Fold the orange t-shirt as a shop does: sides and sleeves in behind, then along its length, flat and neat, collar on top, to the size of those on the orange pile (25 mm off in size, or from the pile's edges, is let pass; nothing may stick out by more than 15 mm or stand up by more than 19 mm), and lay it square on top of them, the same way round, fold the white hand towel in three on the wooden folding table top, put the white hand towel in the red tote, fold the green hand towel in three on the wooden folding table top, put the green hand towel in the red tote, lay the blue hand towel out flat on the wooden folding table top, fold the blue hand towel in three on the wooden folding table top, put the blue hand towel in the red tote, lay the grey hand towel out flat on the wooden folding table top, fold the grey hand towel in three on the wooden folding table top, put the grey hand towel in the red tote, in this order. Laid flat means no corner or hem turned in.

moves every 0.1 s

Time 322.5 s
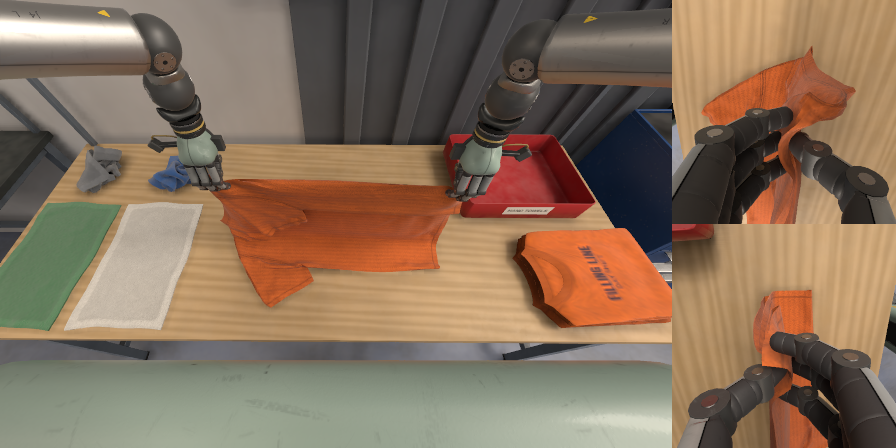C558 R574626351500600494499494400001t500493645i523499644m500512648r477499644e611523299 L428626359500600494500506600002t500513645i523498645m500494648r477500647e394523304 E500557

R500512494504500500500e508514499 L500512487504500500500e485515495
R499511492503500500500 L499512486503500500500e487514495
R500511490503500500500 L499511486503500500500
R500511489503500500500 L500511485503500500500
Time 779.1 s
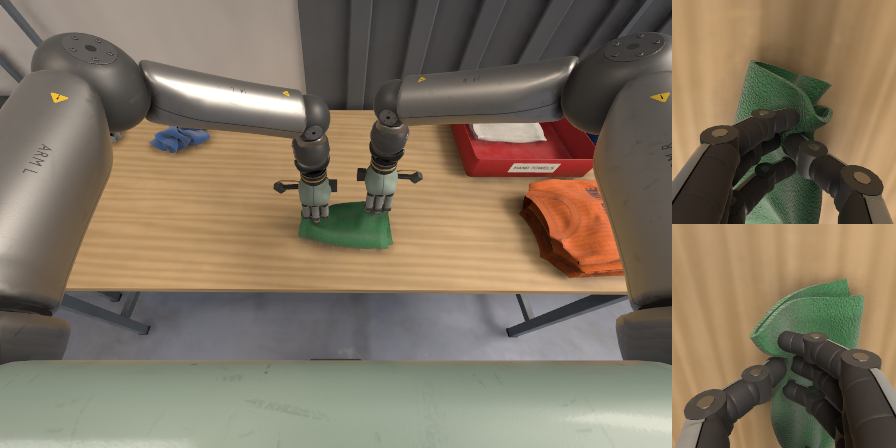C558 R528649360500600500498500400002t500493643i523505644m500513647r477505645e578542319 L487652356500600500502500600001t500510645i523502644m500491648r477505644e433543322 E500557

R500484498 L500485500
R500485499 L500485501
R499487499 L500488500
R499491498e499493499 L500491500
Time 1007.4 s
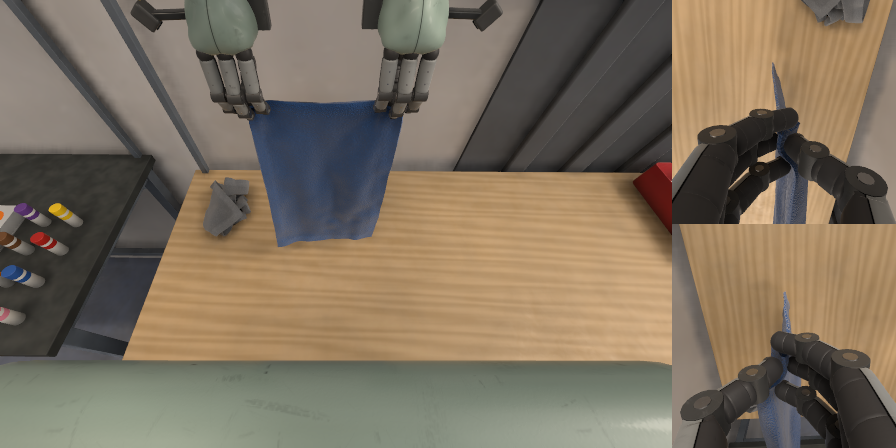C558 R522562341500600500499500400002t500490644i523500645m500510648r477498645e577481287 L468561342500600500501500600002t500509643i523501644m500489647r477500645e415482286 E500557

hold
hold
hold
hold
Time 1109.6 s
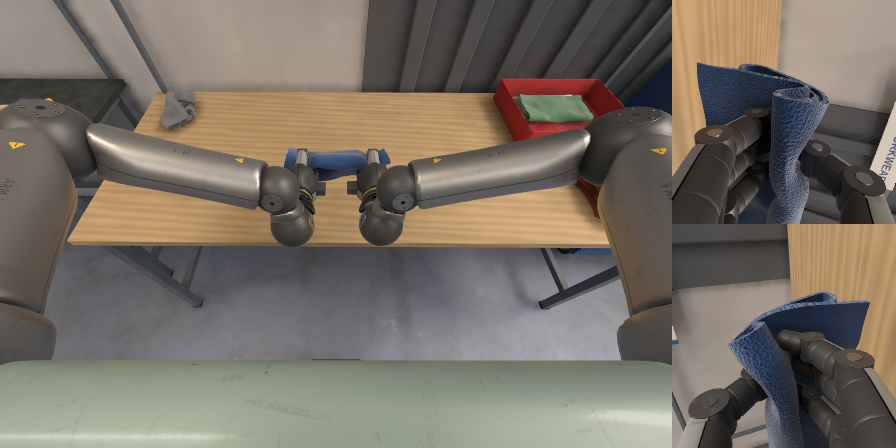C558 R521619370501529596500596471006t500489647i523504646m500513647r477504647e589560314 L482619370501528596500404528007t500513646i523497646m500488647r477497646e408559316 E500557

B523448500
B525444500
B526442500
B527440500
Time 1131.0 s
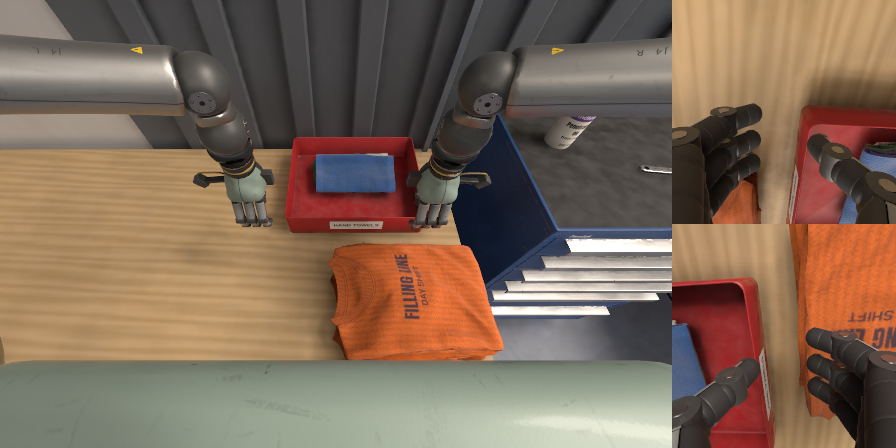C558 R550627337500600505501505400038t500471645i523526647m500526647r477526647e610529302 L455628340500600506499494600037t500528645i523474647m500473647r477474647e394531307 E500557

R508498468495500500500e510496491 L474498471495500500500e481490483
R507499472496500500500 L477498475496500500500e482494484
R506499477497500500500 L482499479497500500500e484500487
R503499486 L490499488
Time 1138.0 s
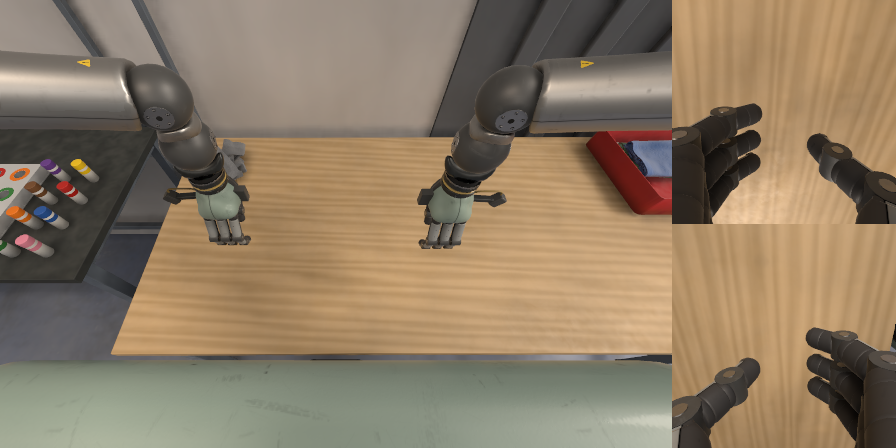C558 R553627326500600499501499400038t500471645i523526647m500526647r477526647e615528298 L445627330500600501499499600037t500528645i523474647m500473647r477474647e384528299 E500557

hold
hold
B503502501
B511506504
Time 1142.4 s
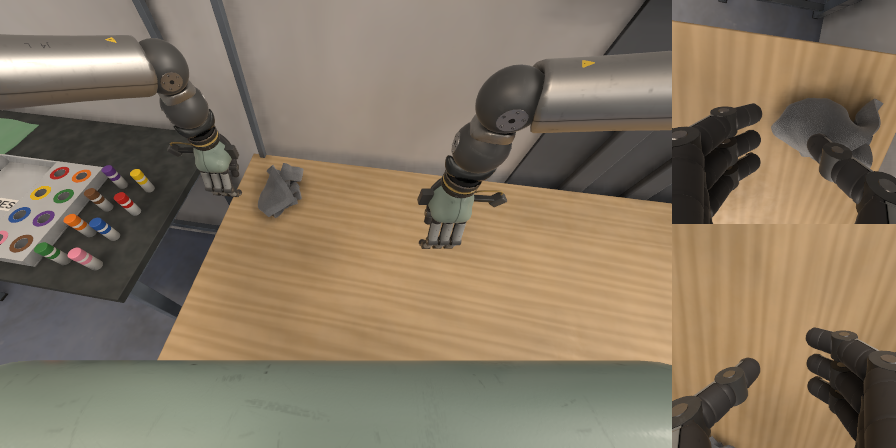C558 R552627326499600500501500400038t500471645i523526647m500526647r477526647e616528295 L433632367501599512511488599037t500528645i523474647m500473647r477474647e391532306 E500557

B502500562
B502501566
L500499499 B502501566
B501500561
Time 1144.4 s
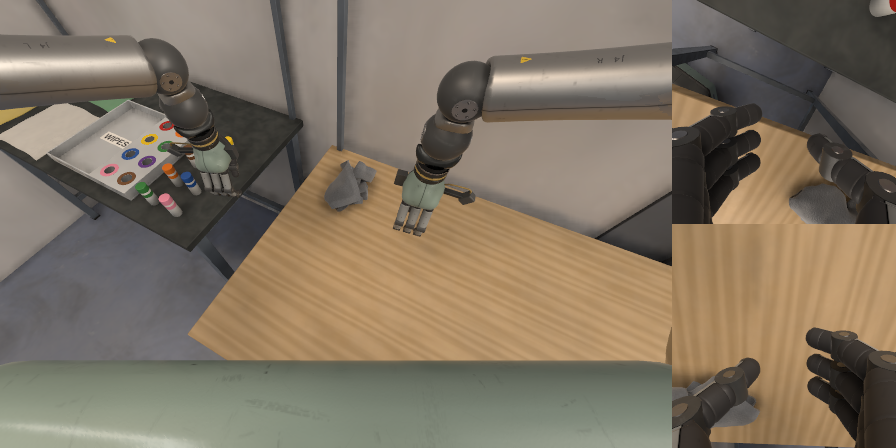C558 R543632338498600500464499407038t500471645i523526647m500526647r477526647e606532306 L433632367502599512511488599037t500528645i523474647m500473647r477474647e390531304 E500557

R486506517500515501500
R486506518500516501500
R486507518501516501500
R485507518501515501500e480506511
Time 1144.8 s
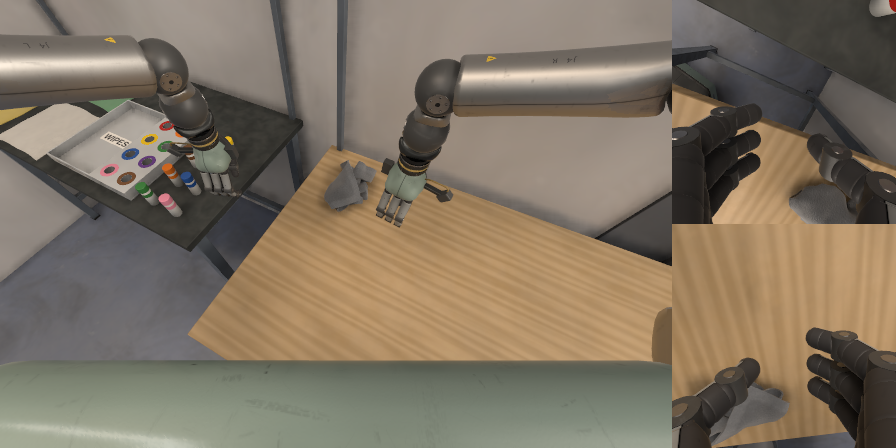C558 R536635347497600501443499418038t500471645i523526647m500526647r477526647e598536311 L433632367502599512511488599037t500528645i523474647m500473647r477474647e390532304 E500557

R485506517501515501500
R486506517501515500500
R486507517500516501500
R486506518500516501500
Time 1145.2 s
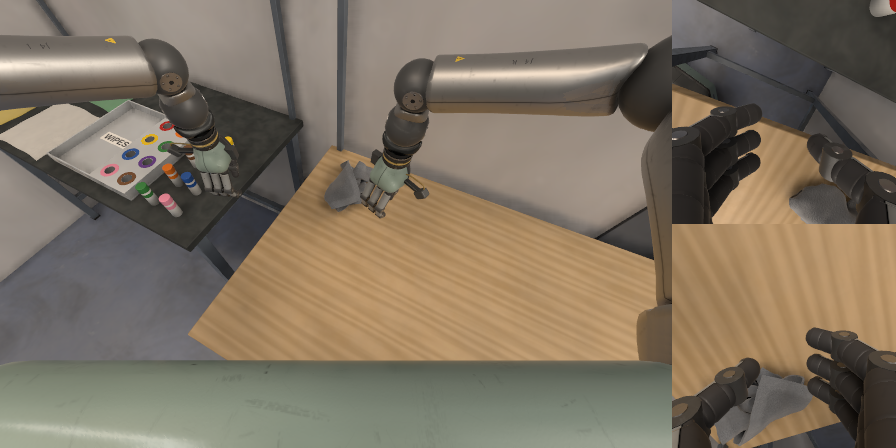C558 R530638355497600502425498433038t500471645i523526647m500526647r477526647e590539315 L433632367502599512511488599037t500528645i523474647m500473647r477474647e390532304 E500557

R486506517501515501500
R486507517501515501500
R486507517500516501500
R486506517500516500500
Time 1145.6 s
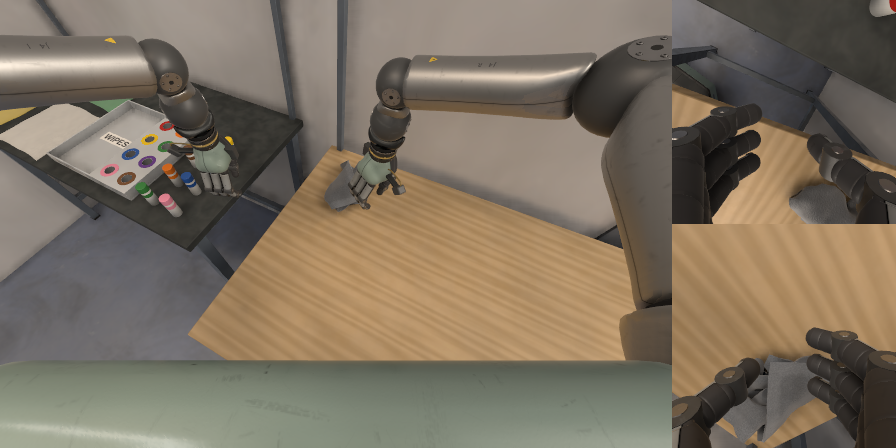C558 R523642363496600503412498453038t500471645i523526647m500526647r477526647e582543318 L433632367502599512511488599037t500528645i523474647m500473647r477474647e390532304 E500557

R486506518501515500500
R486506517501514501500
R489505513501512501500
R493503508501509501500
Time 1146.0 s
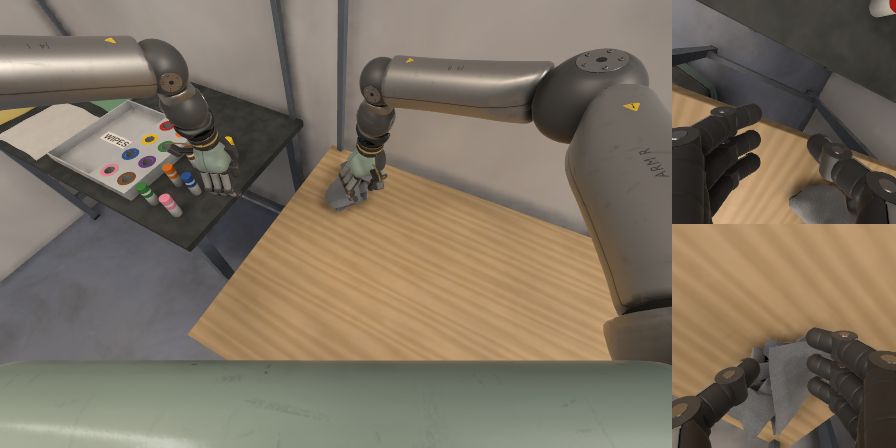C558 R518645370496600504404498471038t500471645i523526647m500526647r477526647e573547320 L433632367502599512511488599037t500528645i523474647m500473647r477474647e390532304 E500557

R496501504
R500499501500501500500
R501499499
hold
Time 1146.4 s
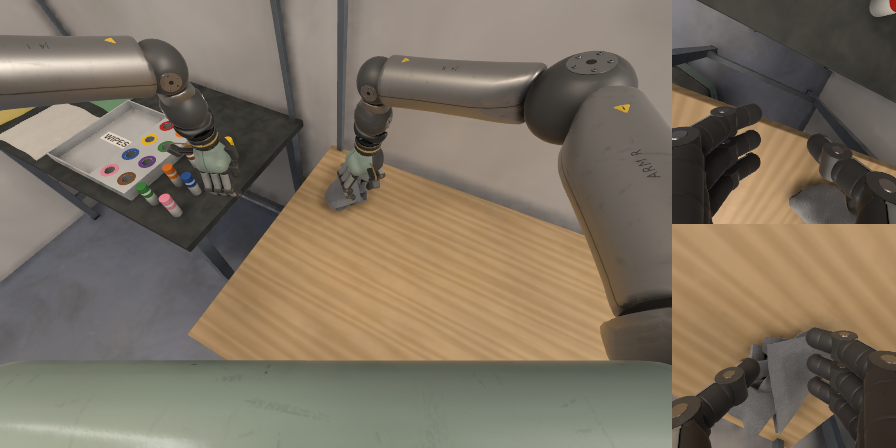C558 R517645371496600504404498473038t500471645i523526647m500526647r477526647e571548321 L433632367502599512511488599037t500528645i523474647m500473647r477474647e390532304 E500557

hold
R503500499502498502500
R505501499503495504500
R508501499504492505500
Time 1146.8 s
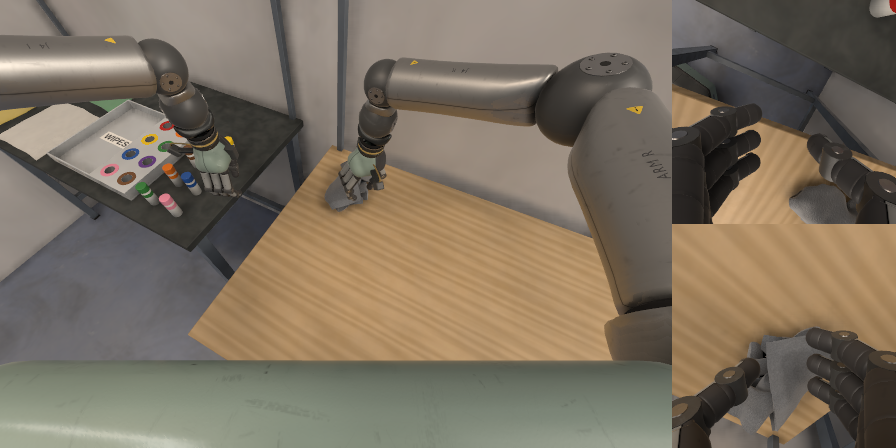C558 R518645371494600506405496470038t500471645i523526647m500526647r477526647e575548320 L433632367502599512511488599037t500528645i523474647m500473647r477474647e391532304 E500557

R508501500506490506500
R508502500507489508500e528499493
R508502500507488508500e528501493
R509501500506488507500
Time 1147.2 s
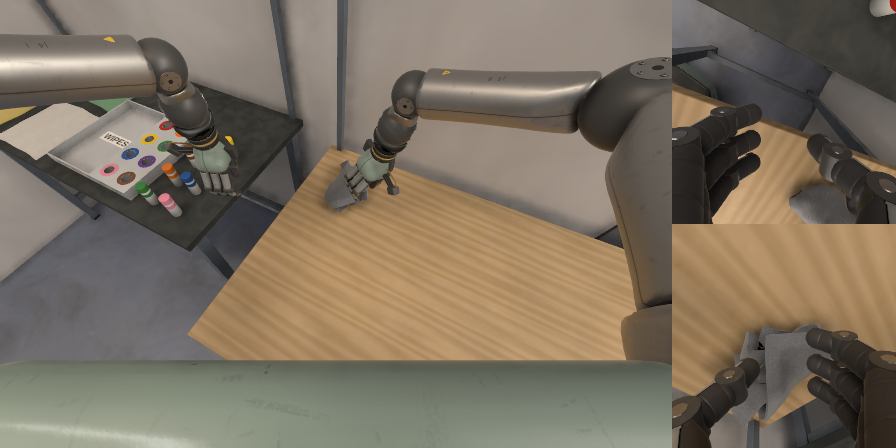C558 R521646372480597514413489452038t500471645i523526647m500526647r477526647e586548317 L433632367502599512511488599037t500528645i523474647m500473647r477474647e390532304 E500557

R509501501506488507500
R509503500506488508500
R509503500507489508500
R509502500507489508500
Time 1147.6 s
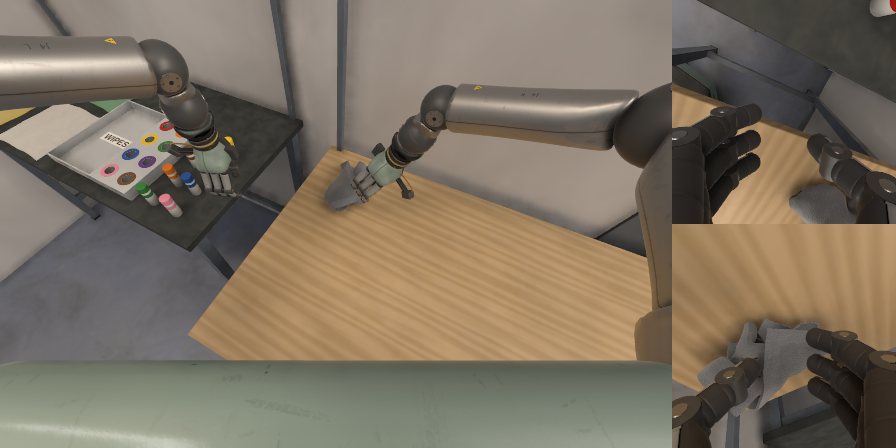C558 R524648373467593518424486436038t500471645i523526647m500526647r477526647e598551313 L433633367502599512511488599037t500528645i523474647m500473647r477474647e390532304 E500557

R508501501506488508500
R508502501506488507500
R508503501506489507500
R508502501507489508500
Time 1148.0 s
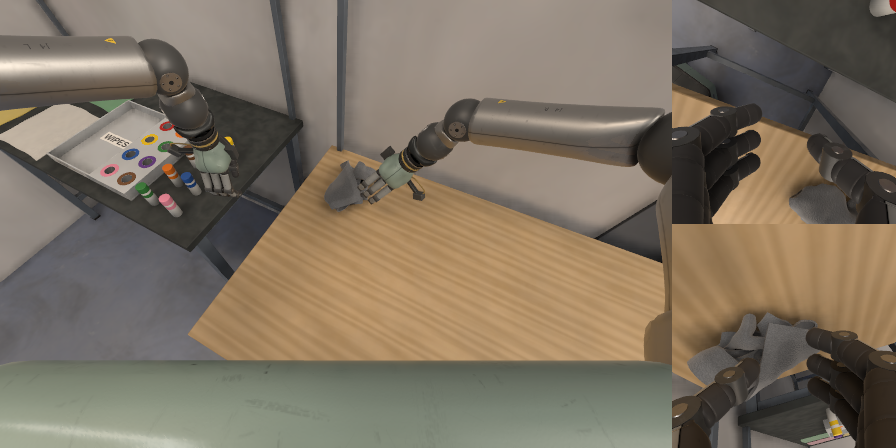C558 R527649374453586519439484423038t500471645i523526647m500526647r477526647e605554308 L433632367502599512511488599037t500528645i523474647m500473647r477474647e390532304 E500557

R508502501507488508500
R508503501506488507500
R507504502506489507500
R504506503505491508500
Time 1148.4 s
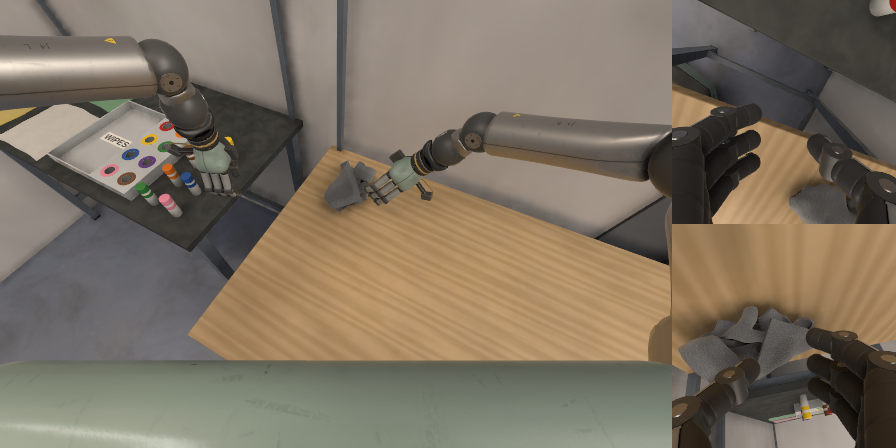C558 R530650375441579518455486412038t500471645i523526647m500526647r477526647e610557305 L433632367502599512511488599037t500528645i523474647m500473647r477474647e390532304 E500557

R502509504504492509500
R498511506502495510500
R495514508499498511500
R494515509498500511500
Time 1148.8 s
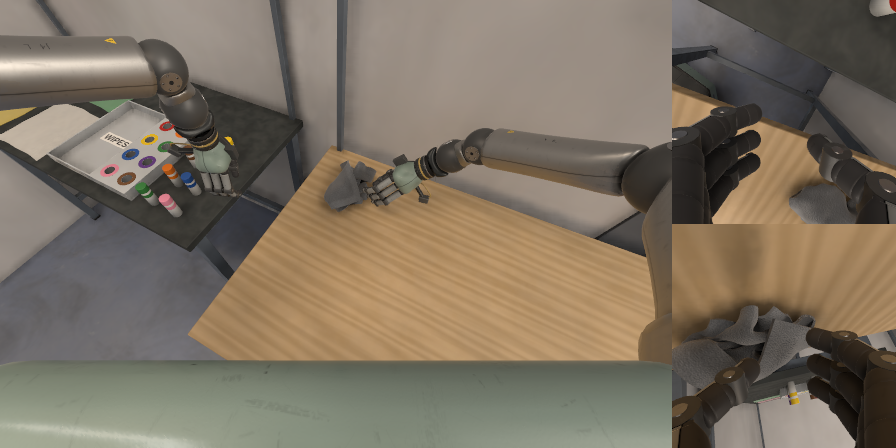C558 R529655378430570515463482409038t500471645i523526647m500526647r477526647e608565305 L433632367502599512511488599037t500528645i523474647m500473647r477474647e390532304 E500557

R494514509498500511500
R495512508499500509500
R495510506500500506500
R497505503500500503500
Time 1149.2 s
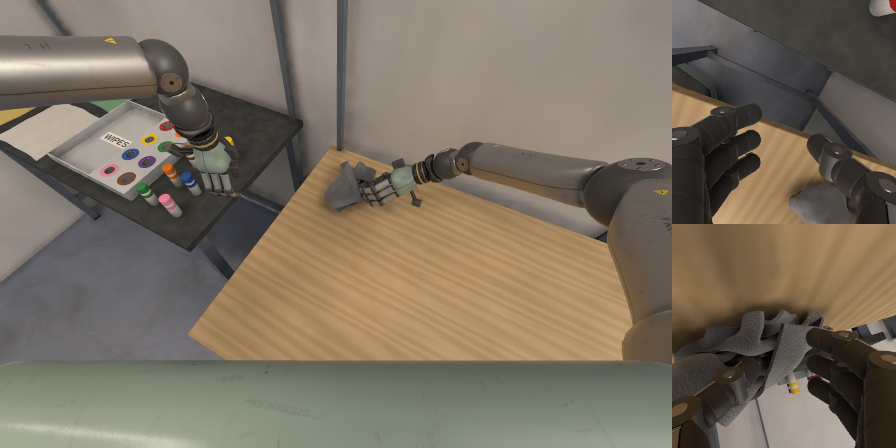C558 R526661382421560513466475409038t500471645i523526647m500526647r477526647e602574306 L433632367502599512511488599037t500528645i523474647m500473647r477474647e390532304 E500557

hold
hold
hold
R497500499
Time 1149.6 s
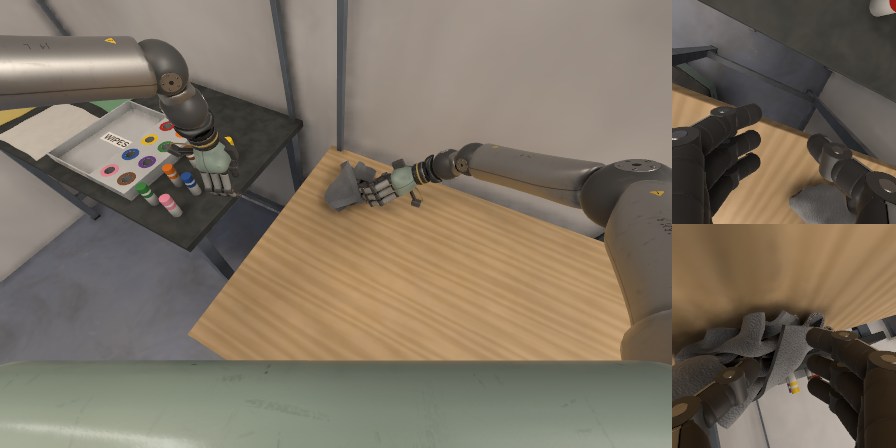C558 R526661382421560513466475409038t500471645i523526647m500526647r477526647e601574306 L433632367502599512511488599037t500528645i523474647m500473647r477474647e390532304 E500557

R494500499
R492500499
R492500500
R491500500
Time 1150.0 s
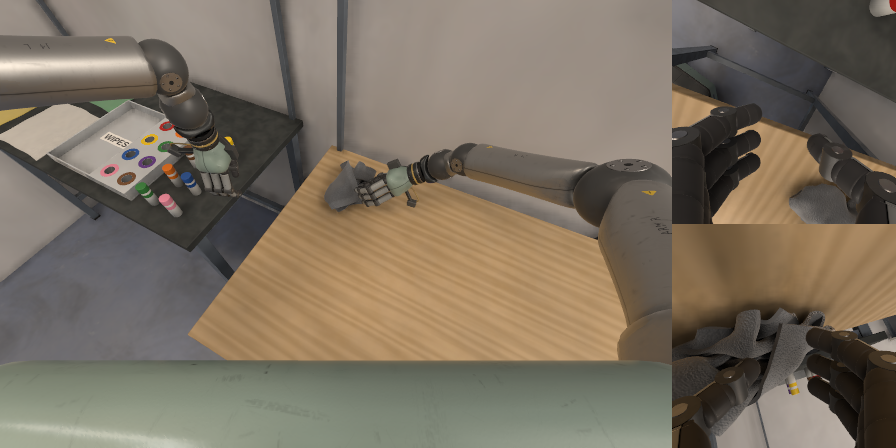C558 R523662382421560513466475409038t500471645i523526647m500526647r477526647e600575307 L433632367502599512511488599037t500528645i523474647m500473647r477474647e390532304 E500557

R490500500
R490500499
R490499498
R491499498
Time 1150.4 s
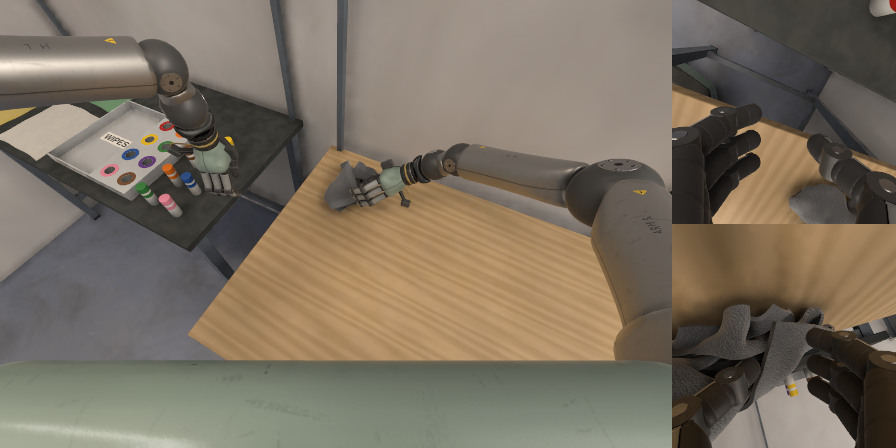C558 R518662382421560513466475409038t500471645i523526647m500526647r477526647e598576308 L433632367502599512511488599037t500528645i523474647m500473647r477474647e390532304 E500557

R491499497
R491499496
R491498495
R494498495
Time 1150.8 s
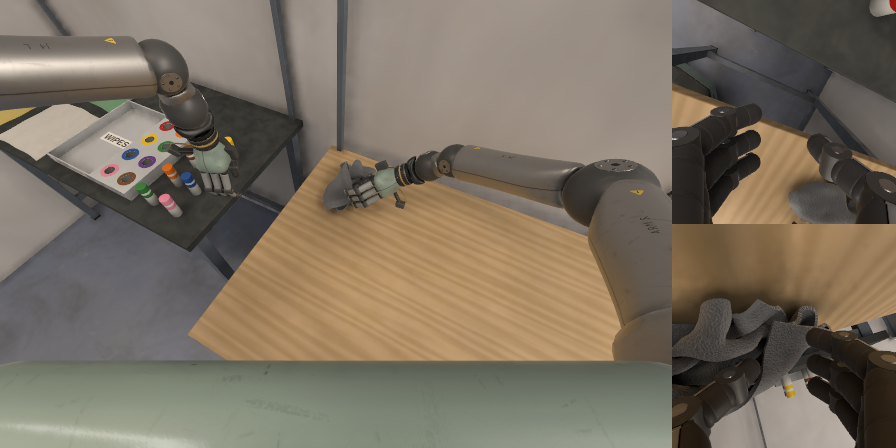C558 R515662381421560513466475409038t500471645i523526647m500526647r477526647e597576308 L433632367502599512511488599037t500528645i523474647m500473647r477474647e390532304 E500557

R496499494
R497499493
R499498493
R500498495
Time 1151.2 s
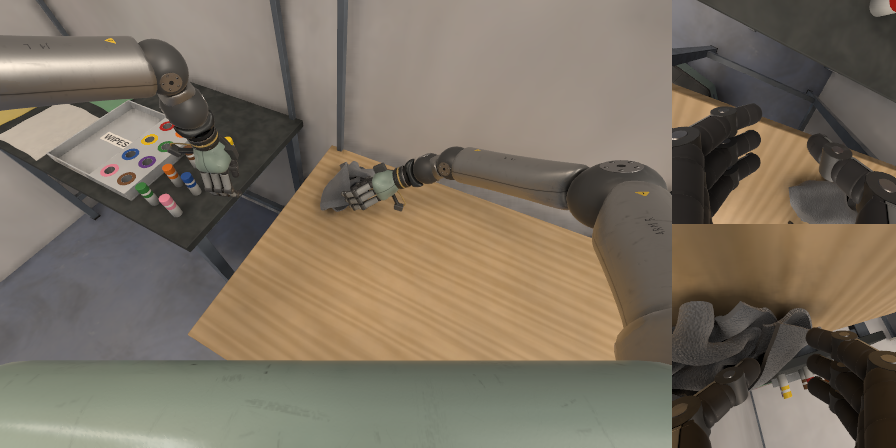C558 R513662379421560513466475409038t500471645i523526647m500526647r477526647e598576307 L433632367502599512511488599037t500528645i523474647m500473647r477474647e390532304 E500557

hold
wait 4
Ri500499500m500499500r500499500
R500500501t500504500i500496500m500496500r500495500
R500500502t500505500
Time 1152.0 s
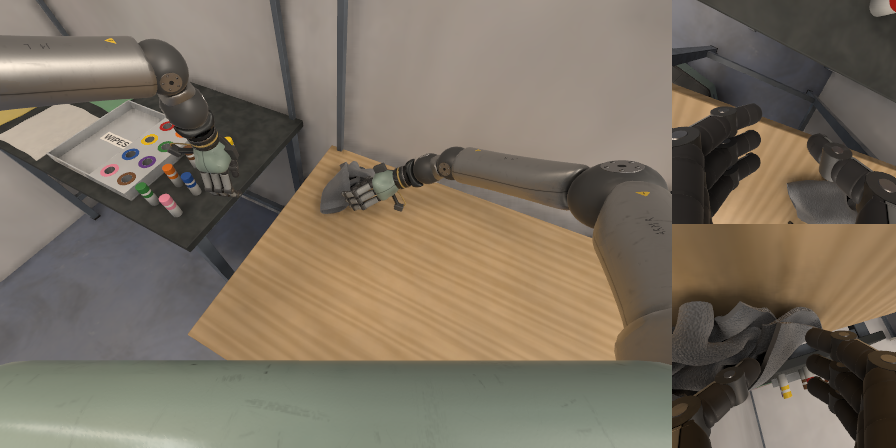C558 R513662379421560513466475409036t500472645i523525647m500525647r477525647e598576308 L433632367502599512511488599037t500528645i523474647m500473647r477474647e390532304 E500557

R500501503500499500500t500502500i500499500m500499500r500499500
R499501503t500504499i500498499m500497499r500497499
R498501503t500501500i500499500m500499500r500499500
R497502502t500502500i500499500m500498500r500498500
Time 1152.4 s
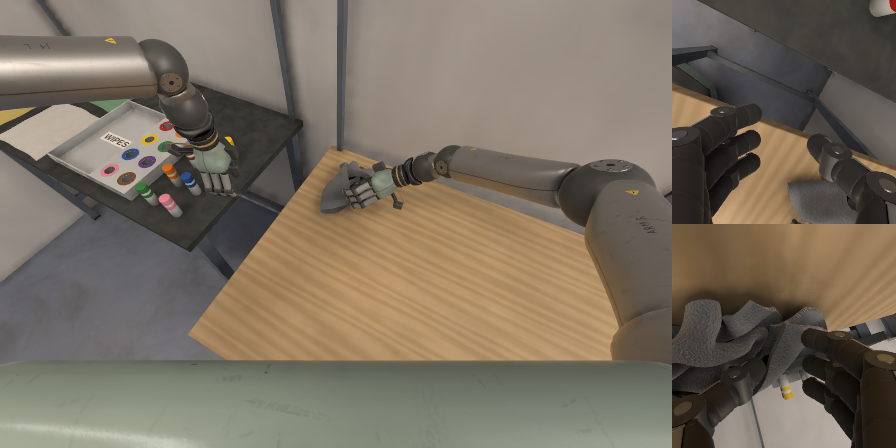C558 R513662381421560512467475409029t500476644i523522646m500522647r477522647e596577309 L433632367502599512511488599037t500528645i523474647m500473647r477474647e390532304 E500557

R496503501t500505499i500497500m500497499r500497499
R495503500t500501500i500499500m500500499r500501500
R495502499m500501500r500501500
R495502498t500498501
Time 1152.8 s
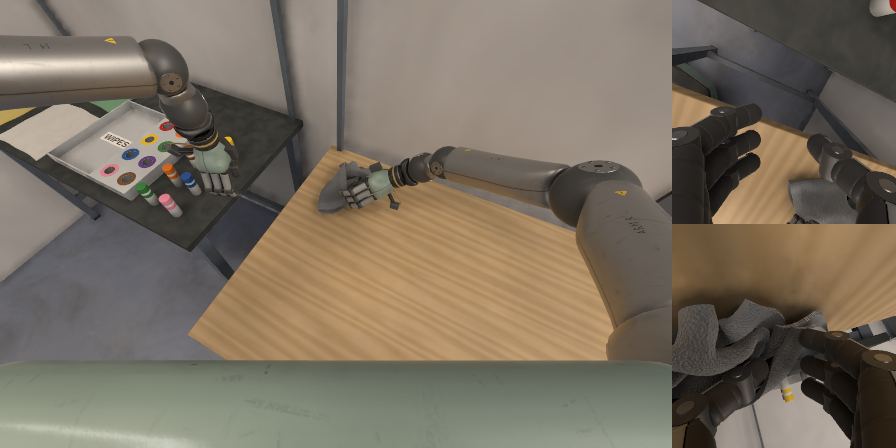C558 R511664381421560512467475409026t500478644i523521646m500521646r477521646e593578309 L433632367502599512511488599037t500528645i523474647m500473647r477474647e390532304 E500557

R496502498i500501500
R497501498
hold
hold
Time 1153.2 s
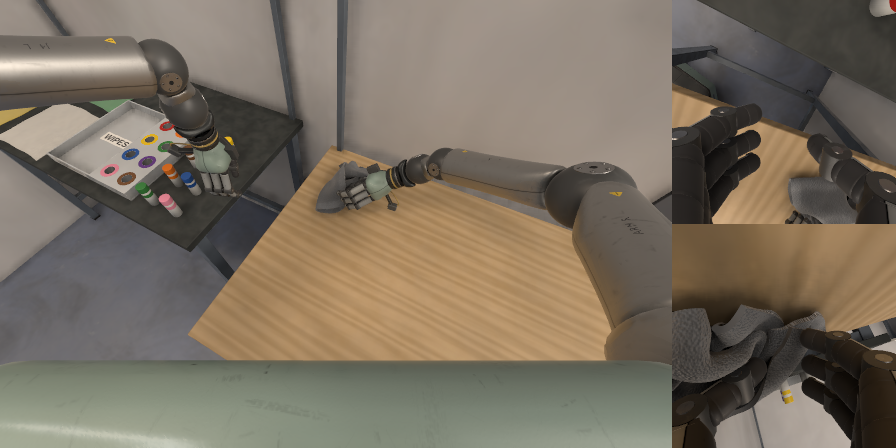C558 R509665381421560513467475409028t500476645i523522646m500522646r477521646e592579309 L433632367502599512511488599037t500528645i523474647m500473647r477474647e390532304 E500557

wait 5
R503499497
R505497496
R507496496
R507496495
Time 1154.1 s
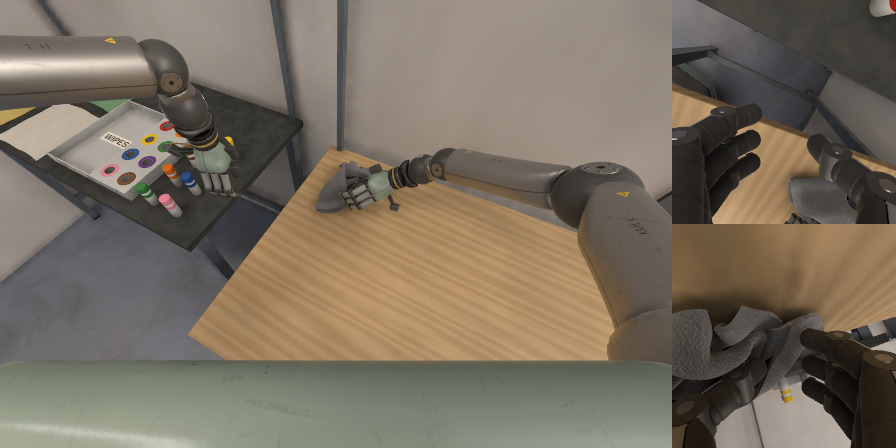C558 R511664380421560513466475409028t500476645i523522646m500522646r477521646e595578309 L433632367502599512511488599037t500528645i523474647m500473647r477474647e390532304 E500557

R507496494499501500500
R509496495
R509496495
R509496495
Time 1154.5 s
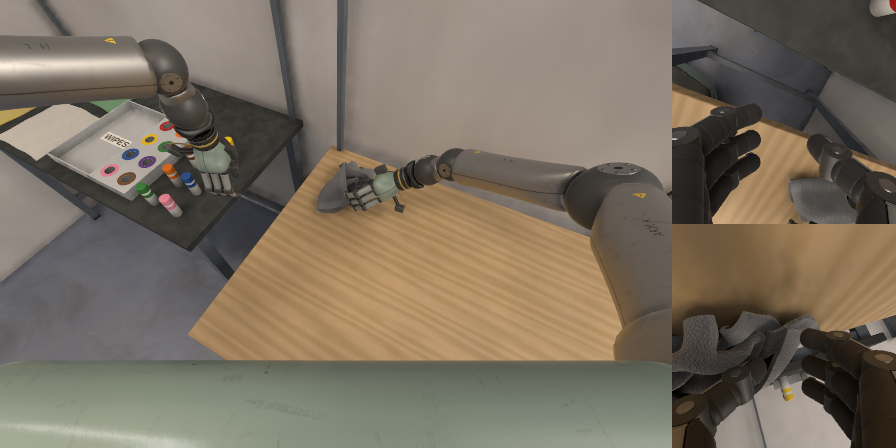C558 R515663378421560513466474410028t500476645i523522646m500522646r477521646e599577307 L433632367502599512511488599037t500528645i523474647m500473647r477474647e390532304 E500557

R509496496e504495500
R509497496
R509497497
R509498498
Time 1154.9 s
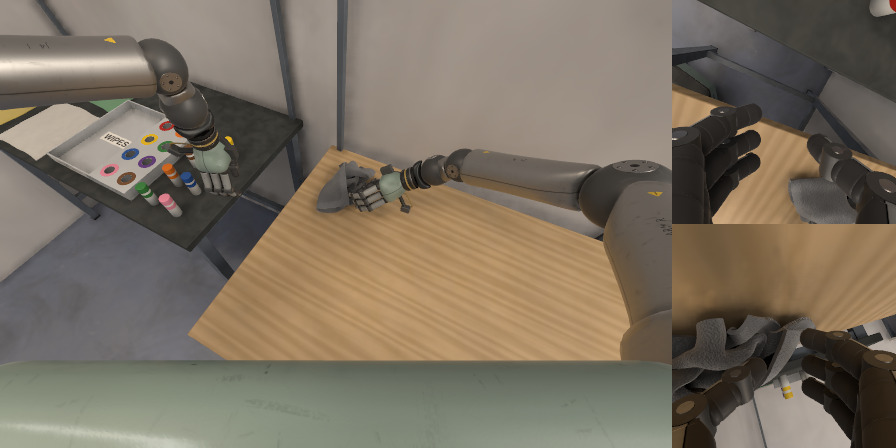C558 R518662377421560513466474410028t500476645i523522646m500522646r477521646e602575306 L433632367502599512511488599037t500528645i523474647m500473647r477474647e390532304 E500557

R509498500
R509499501
R510499502
R509499503
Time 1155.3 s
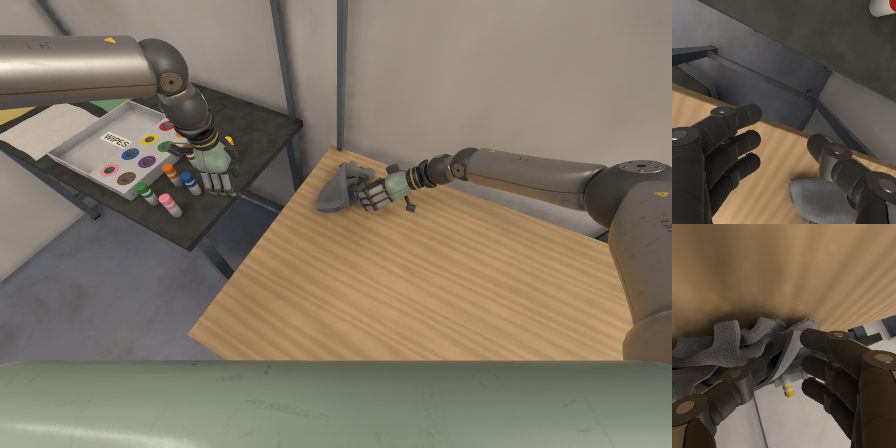C558 R522662378421560513466474410028t500476645i523522646m500522646r477521646e603574306 L433632367502599512511488599037t500528645i523474647m500473647r477474647e390532304 E500557

R508499504
R507499503
R506499503
R506499503
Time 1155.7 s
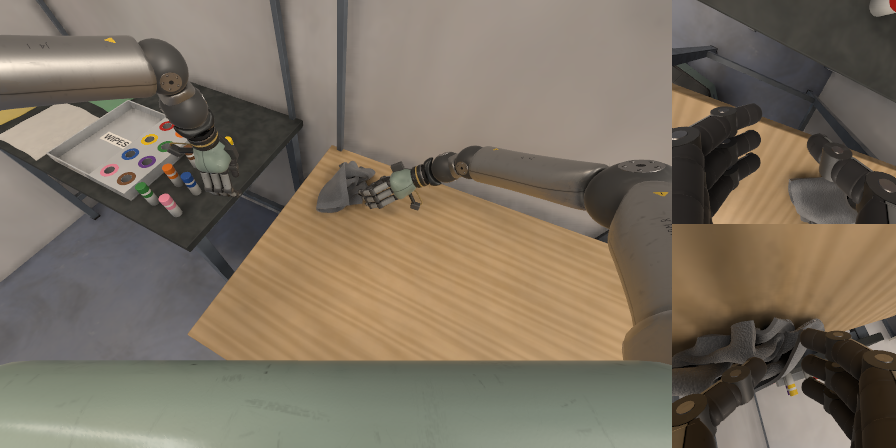C558 R526662380421560513466474410028t500476645i523522646m500522646r477521646e602574306 L433632367502599512511488599037t500528645i523474647m500473647r477474647e390532304 E500557

hold
hold
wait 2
R497499499t500498500i500502500m500502500r500502500
R495499500499500500500t500497500i500504500m500503500r500504500
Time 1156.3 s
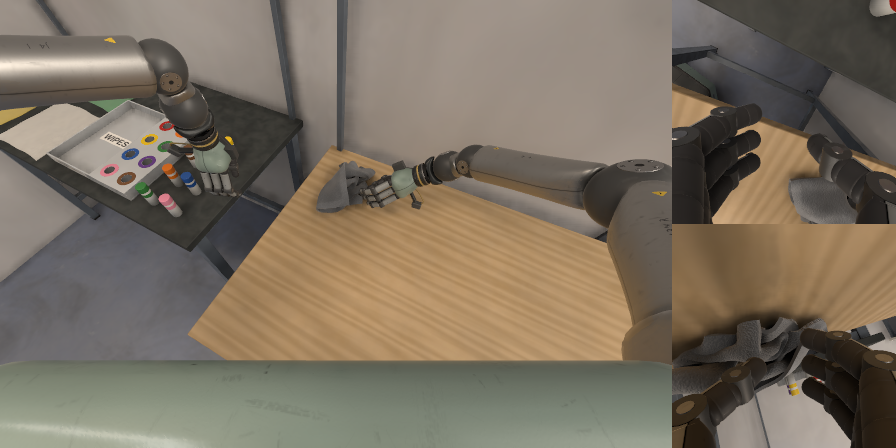C558 R526662381421560513466474410029t500476645i523522646m500522647r477522647e602574306 L433632367502599512511488599037t500528645i523474647m500473647r477474647e390532304 E500557

R493499501497499501500m500503500
R492499502496499501500i500502500
R491500501496500500500
R490499501496500500500
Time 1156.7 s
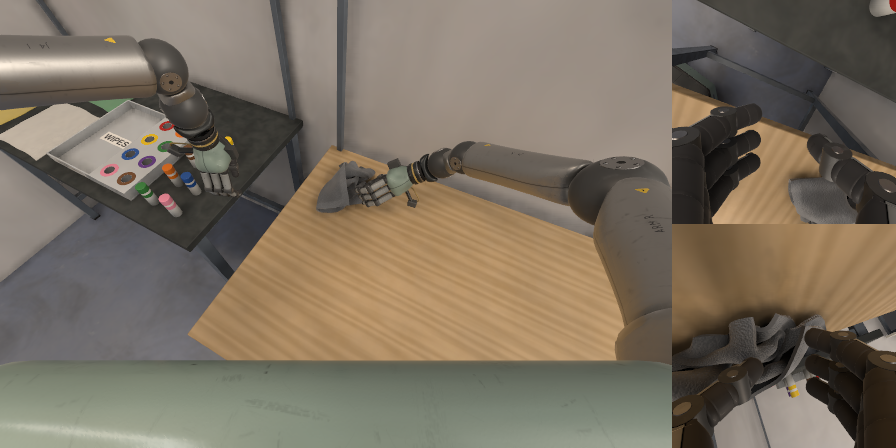C558 R523662381420560509467470411034t500474645i523525646m500525647r477525647e598575308 L433632367502599512511488599037t500528645i523474647m500473647r477474647e390532304 E500557

R491499501497500501500
R491499501497500501500
R492501501497500500500
R490500500498499500500
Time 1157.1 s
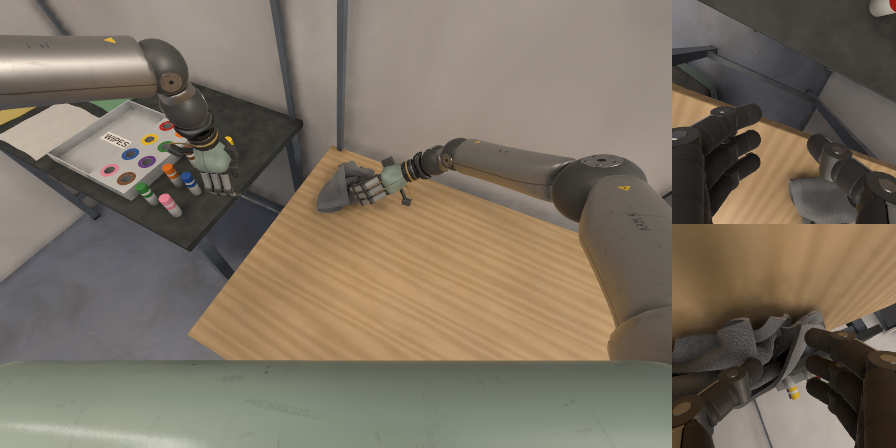C558 R519662383420560506467464413034t500474645i523525646m500525647r477525647e593576310 L433632367502599512511488599037t500528645i523474647m500473647r477474647e390532304 E500557

R491501499499500500500
R491502499
R491502498
R491502498
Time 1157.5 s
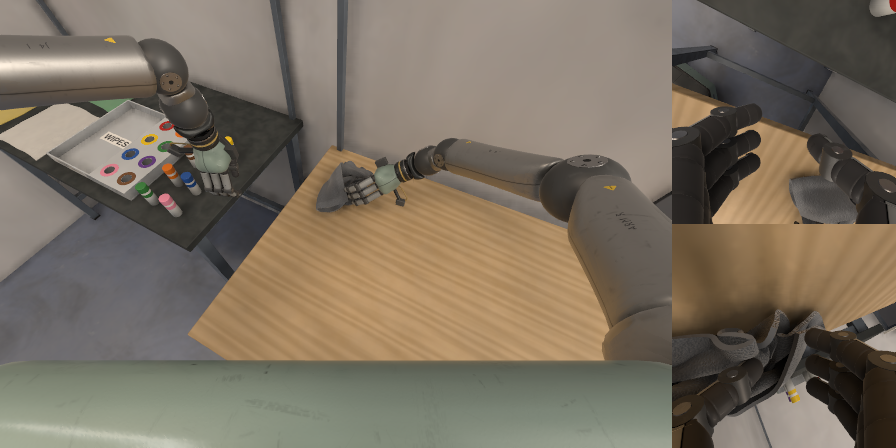C558 R515663383420560505467463413034t500474645i523525646m500525647r477525647e590577311 L433632367502599512511488599037t500528645i523474647m500473647r477474647e390531304 E500557

R491501498
R490501498t500499500
R490500498
R491500498
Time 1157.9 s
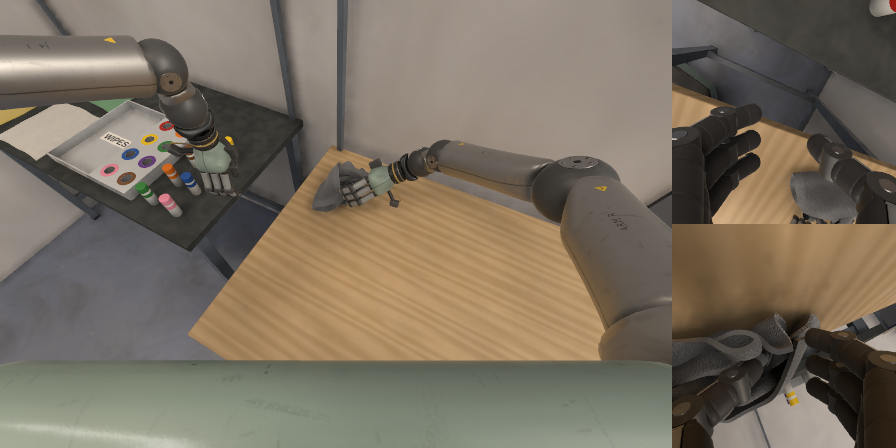C558 R510664382420560505467464413034t500473645i523525646m500525647r477525647e587578312 L433632367502599512511488599037t500528645i523474647m500473647r477474647e390531304 E500557

R491500498
R490500497
R491499497
R492499498
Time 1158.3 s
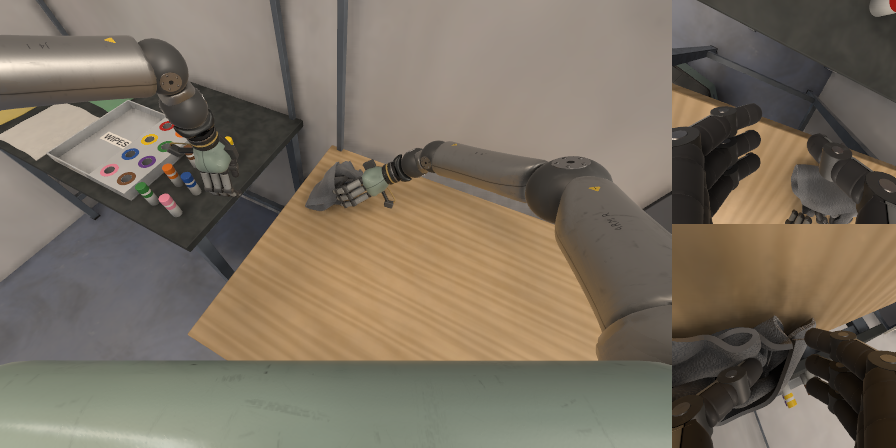C558 R506664382420560505467464413035t500473645i523525646m500525647r477525647e586579312 L433632367502599512511488599037t500528645i523474647m500473647r477474647e390531304 E500557

R493499498
R494499498
hold
hold
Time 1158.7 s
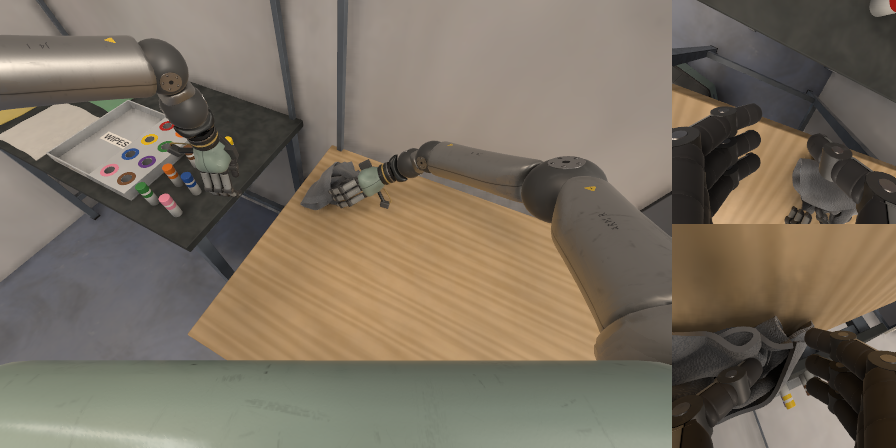C558 R504664382420560505467464413035t500473645i523525646m500525647r477525647e584579312 L433632367502599512511488599037t500528645i523474647m500473647r477474647e390531304 E500557

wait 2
R500499498
hold
R502498497
R503497497
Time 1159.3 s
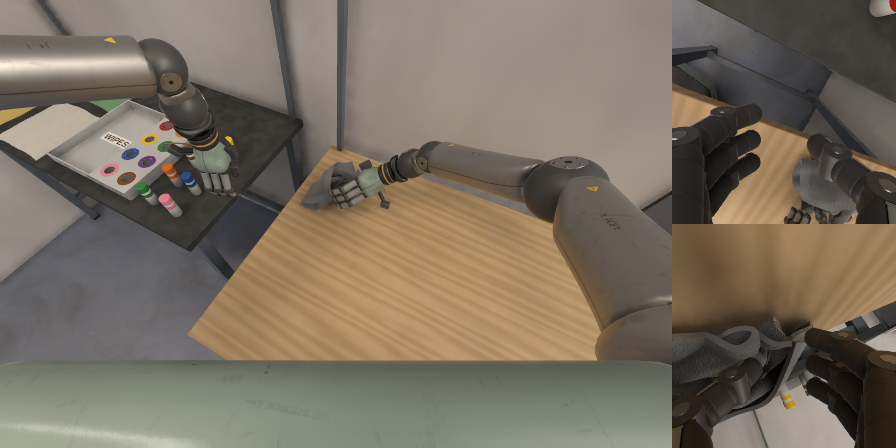C558 R504664381420560505467464413035t500473645i523525646m500525647r477525647e585579312 L433632367502599512511488599037t500528645i523474647m500473647r477474647e390531304 E500557

R503497497499501500500
R502497497499503499500
R501497498498507498500
R499497498497510498500
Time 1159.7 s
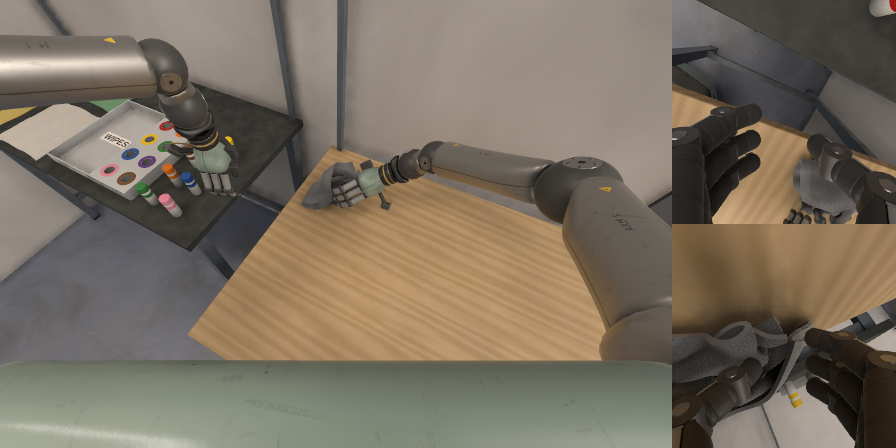C558 R505663381422561510460462417035t500473645i523525646m500525647r477525647e588578311 L433632367502599512511488599037t500528645i523474647m500473647r477474647e390531304 E500557

R498498499497512498500
R497499499497512498500
R497499500497512498500
R496498500497511498500
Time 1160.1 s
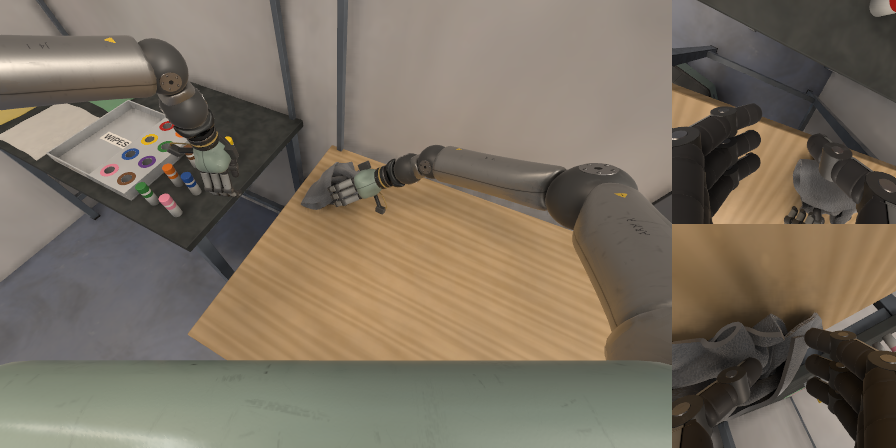C558 R503663381426564520445460427035t500473645i523525646m500525647r477525647e593579309 L433632367502599512511488599037t500528645i523474647m500473647r477474647e390531304 E500557

R497498500497511498500
R497499500497511498500e501500499
R497499499497511498500
R496498500497511497500
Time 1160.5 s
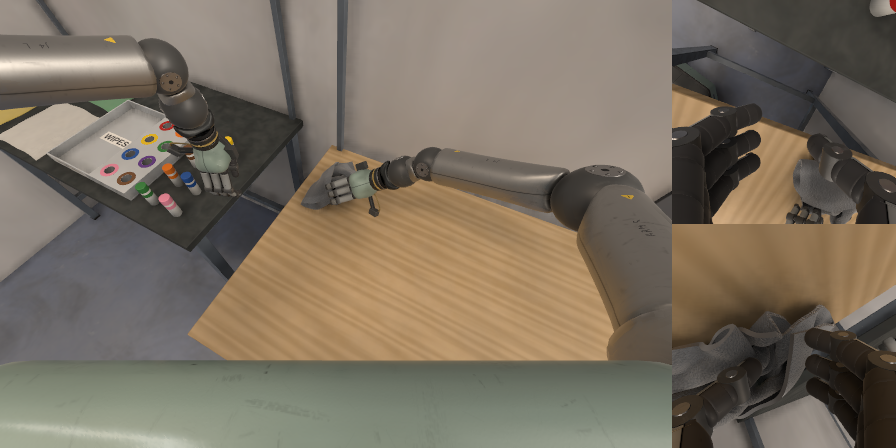C558 R502663382433568529432459439035t500473645i523525646m500525647r477525647e594579308 L433632367502599512511488599037t500528645i523474647m500473647r477474647e390531304 E500557

R496498500497511497500
R496499500497512498500
R496499500497512498500
R496499499497511498500
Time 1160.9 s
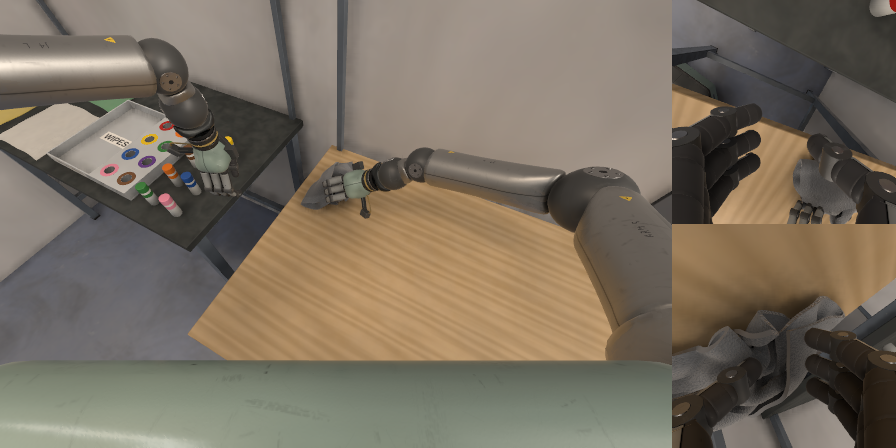C558 R500663383440571536422459452035t500473645i523525646m500525647r477525647e594580308 L433632367502599512511488599037t500528645i523474647m500473647r477474647e390531304 E500557

R496498500497511498500
R497498500497510498500
R498499500498508498500
R499499500499506499500
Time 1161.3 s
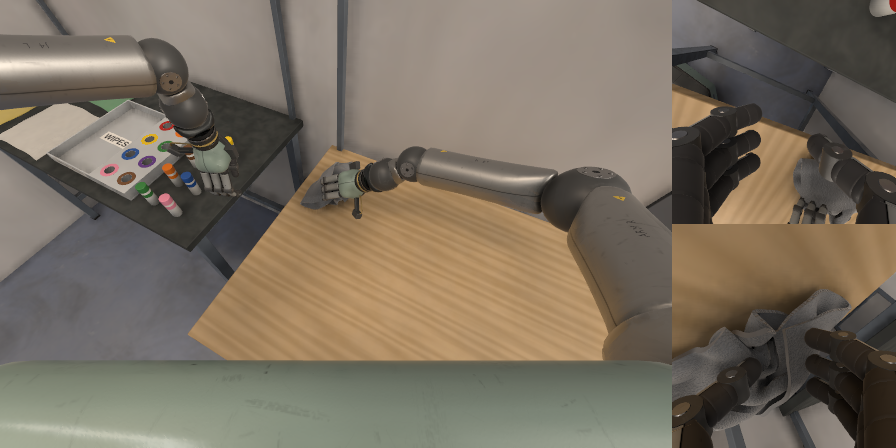C558 R499663383449575542415460467035t500473645i523525646m500525647r477525647e592580309 L433632367502599512511488599037t500528645i523474647m500473647r477474647e390531304 E500557

R499499499
hold
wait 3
R499499498t500501500m500499500r500499500
R497499498t500504500i500496500m500496500r500496500
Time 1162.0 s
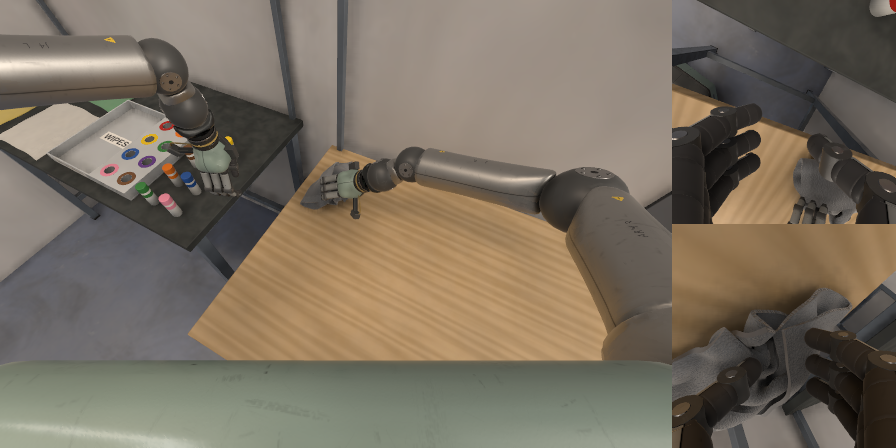C558 R499663383449575542414460468035t500473645i523525646m500525647r477525647e592581309 L433632367502599512511488599037t500528645i523474647m500473647r477474647e390531304 E500557

R496500498t500505500m500495500r500495500
R496500498t500505500i500495500m500495500r500495500
R496501499t500501500i500500501m500499500r500499500
R497502500t500505499i500498500m500498500r500498500e492498504
